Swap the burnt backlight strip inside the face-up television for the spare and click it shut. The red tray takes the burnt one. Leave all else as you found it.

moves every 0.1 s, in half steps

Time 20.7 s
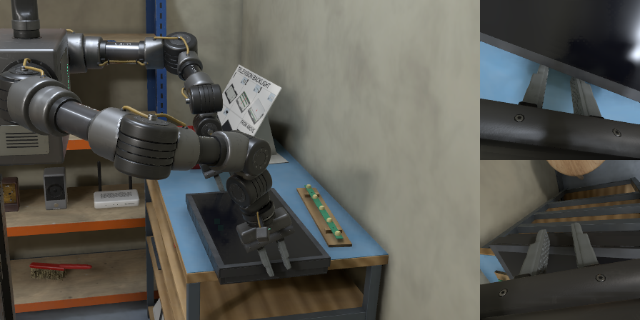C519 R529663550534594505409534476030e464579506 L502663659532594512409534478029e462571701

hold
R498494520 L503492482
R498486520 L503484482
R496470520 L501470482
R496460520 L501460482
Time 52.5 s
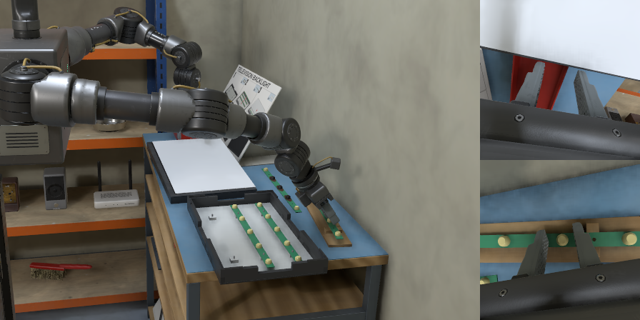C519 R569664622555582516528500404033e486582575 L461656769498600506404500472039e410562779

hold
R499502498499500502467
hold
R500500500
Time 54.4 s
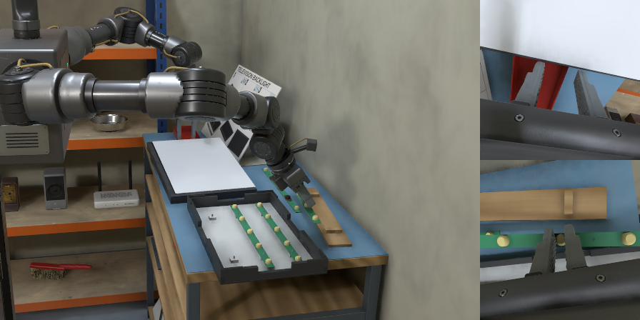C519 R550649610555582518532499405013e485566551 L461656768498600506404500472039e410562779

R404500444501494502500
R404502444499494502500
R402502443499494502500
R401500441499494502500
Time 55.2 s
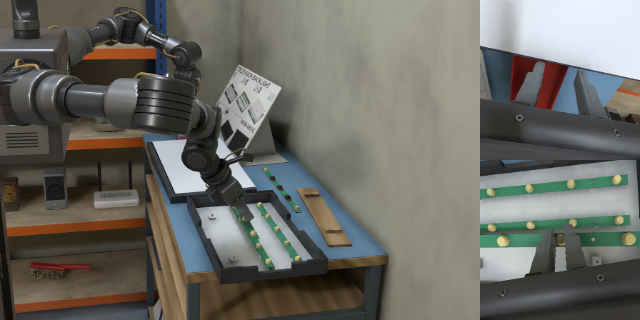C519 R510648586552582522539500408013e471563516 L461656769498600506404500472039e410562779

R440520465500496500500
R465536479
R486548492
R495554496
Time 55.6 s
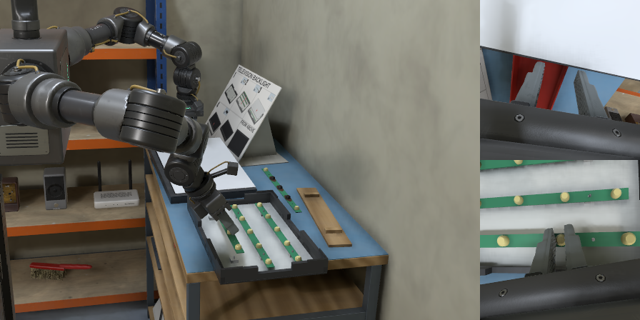C519 R504656582552582522540499409013e467569509 L461656769498600506404500472039e410562779

R498548499
R500534500
R500516500502498501500
R500506500
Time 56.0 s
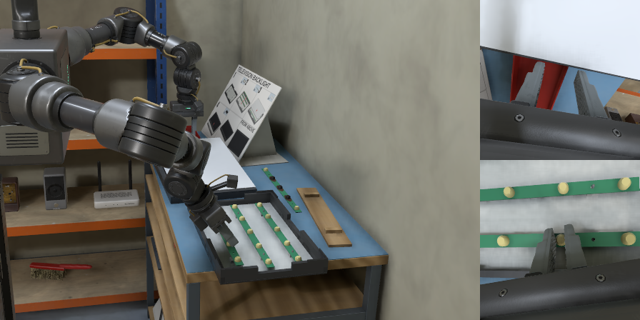C519 R504662582552582523541500409013e466575509 L461656769498600506404500472039e410562779

hold
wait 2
R501502498
R501504496
R501506498
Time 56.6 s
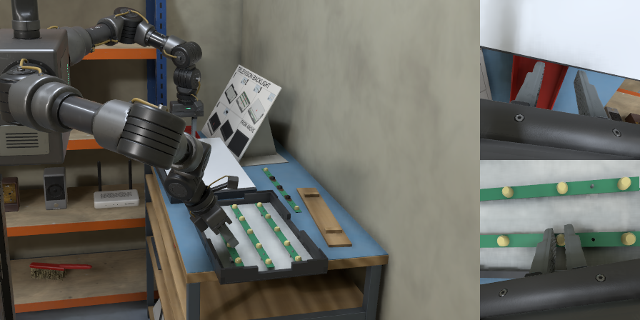C519 R504663581552582523541500409013e466575508 L461656769498600506404500472039e410562779

R500508500
R500508500
hold
R500502500
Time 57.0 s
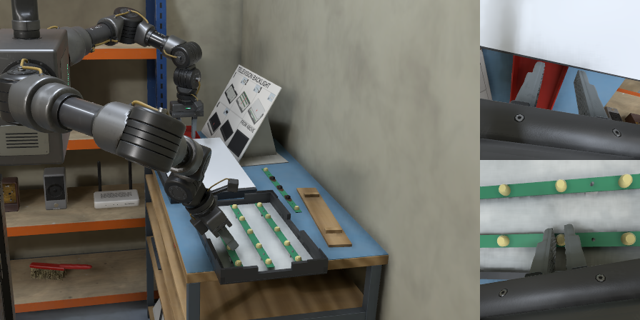C519 R504665581552582523541500409013e466576508 L461656769498600506404500472039e410562779

hold
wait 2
R500502500
R500506500500500500520
hold
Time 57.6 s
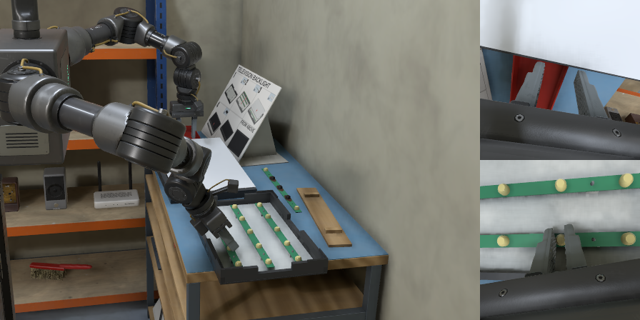C519 R504665581552582523541500409013e466577508 L461656769498600506404500472039e410562779

hold
hold
hold
hold
R498498499
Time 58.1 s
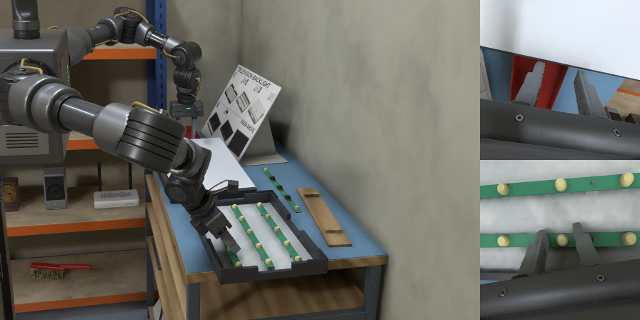C519 R504665581552582523541500409033e466577508 L461656769498600506404500472039e410562779

R498490499
R500478500
R502458501e505462504
R500446500e503452503
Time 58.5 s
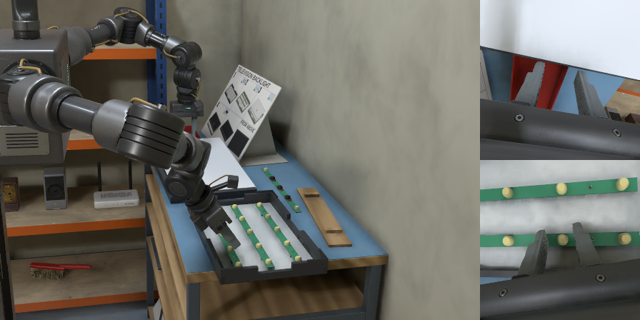C519 R504661581552582524541500409033e466573508 L461656768498600506404500472039e410562779

R500452500e504462501
R500466500e504476501
R500486500e503488503
R500496500e500498500
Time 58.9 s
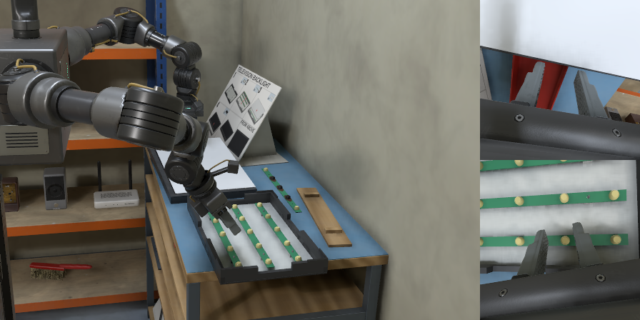C519 R504653581552582523541500409033e466567508 L461656769498600506404500472039e410562779

hold
hold
hold
R500488500
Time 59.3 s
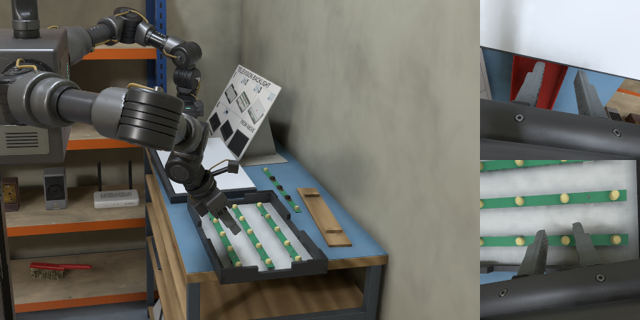C519 R504653581552582523541500409033e466568508 L461656769498600506404500472039e410562779

R499476502500502500507
R498472514501510502500
R497478530502518507500
R497488545505526512500
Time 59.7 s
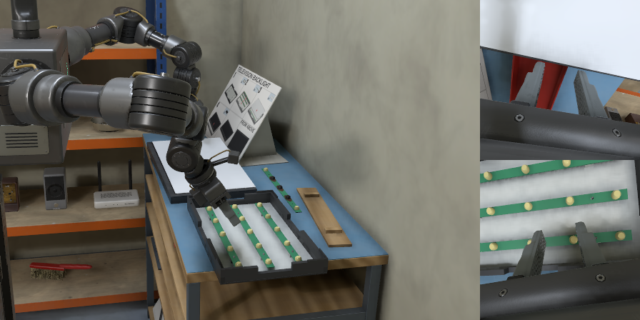C519 R503648585551584520533503406040e469563513 L461656768498600506404500472039e410562779

R496498555506532514500
R495500559506534514500
R492500560506536514500
R492500560506536514500e534474602
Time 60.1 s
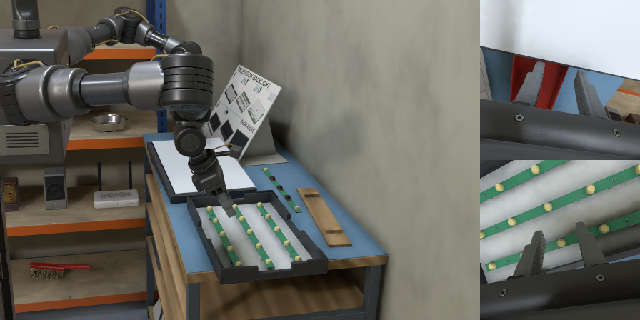C519 R502648598546588512508510401040e479557534 L461656769498600506404500472039e410562779

R493502558506536514500e525478596
R493502558506536514500e519484587
R490502560508534515500e513492579
R490502560508534515500
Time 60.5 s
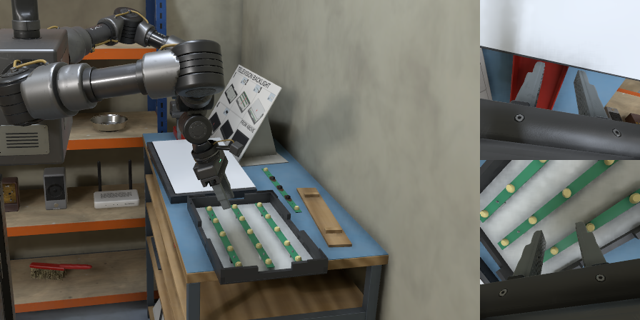C519 R500649610538592506481514403040e483554553 L461656769498600506404500472039e410562779

R492502560508536515500
R492500560506536514500
R492500560506534514500
R490502562508534515500
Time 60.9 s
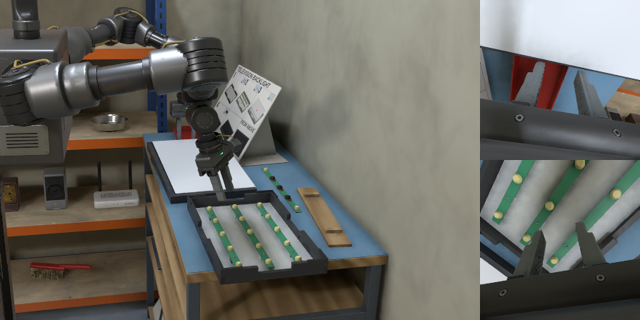C519 R498649623529596502456515412040e484554567 L461656769498600506404500472039e410562779

R490502562508534515500
R492500560506534514500
R492500560506534514500
R491502562508536515500e494502555
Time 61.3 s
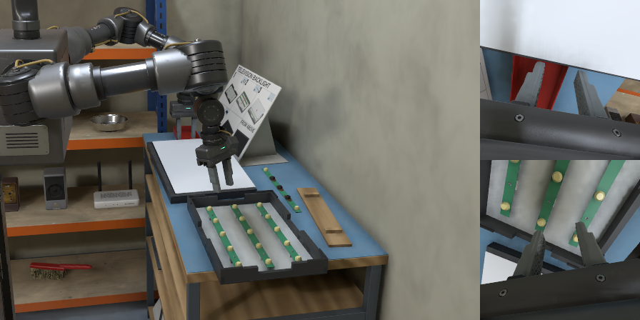C519 R496649636518598500433513427040e484557579 L461656769498600506404500472039e410562779

R491500562508534515500e489490557
R491498562507534512500e489498557
R490500560507534512500e491512550
R492500560508534515500e492520548
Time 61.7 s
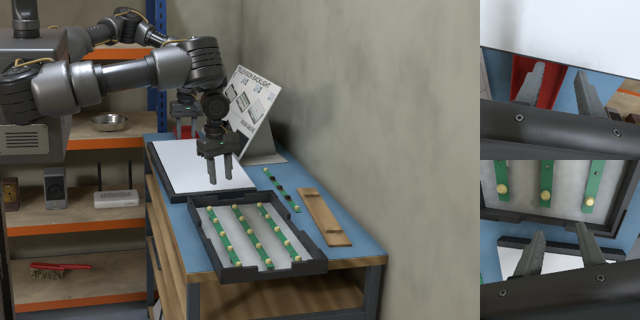C519 R494649649509600502416508447040e482557591 L461656769498600506404500472039e410561779

R494500561508534515500e490520547
R491502562506534514500e488520545
R491510556507532512500
R493530542506522508500
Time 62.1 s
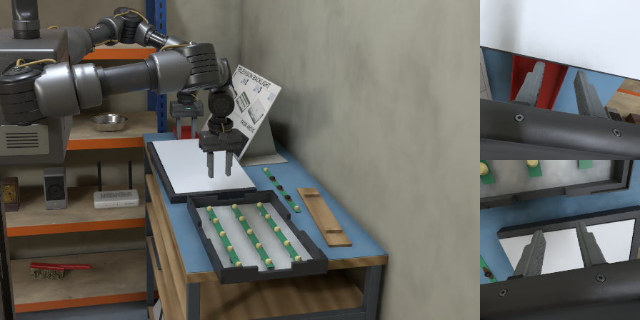C519 R493651661499600505405501468040e480562600 L461656769498600506404500472039e410562779

R497550522503512505500
R500548508
R500536500
R498520499
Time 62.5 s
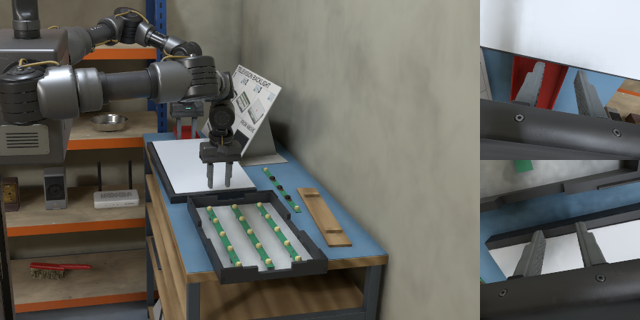C519 R493660663498600506404499471040e479569604 L461656769498600506404500472039e410562779

hold
R500500500
hold
hold
R500506500
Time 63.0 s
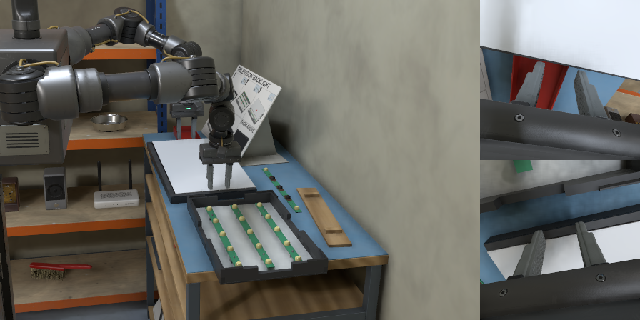C519 R493660663498600506404500471040e479570604 L461656769498600506404500472039e410562779

R498514501 L498502499
R497520503502502501500 L498504501
R497522503 L498506501
R498514506 L501504496
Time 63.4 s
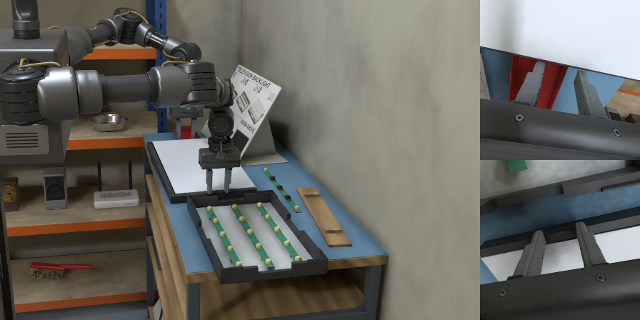C519 R492664664498600507404500472040e479573604 L461657769498600506404500471039e410562779

R496506511 L504500489
R495504515 L505500485
R492504519 L506500481
hold
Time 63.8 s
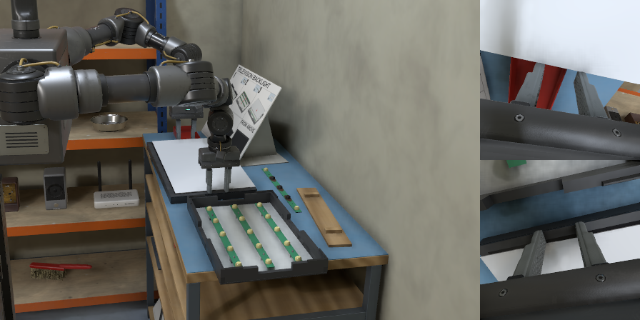C519 R492664665498600505404500472040e478573606 L461657768498600508404500471039e411562779

hold
R494496513 L507492483
R494486513 L508482481
R495466511 L508464481
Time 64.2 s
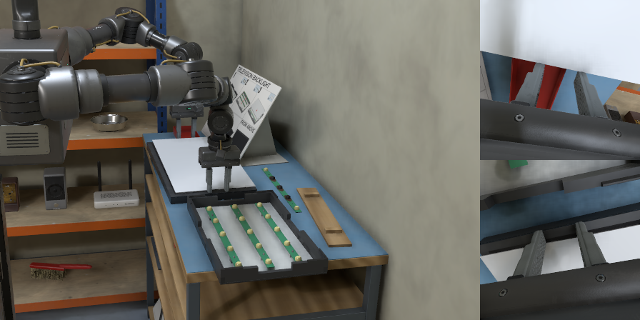C519 R492663665498600504404500472040e478572607 L461655768497600508404500471039e411561779

R495450509 L506450479
R497450495 L511454466
R502464480e514472462 L517468451
R513480458504502501500e518478447 L527486431
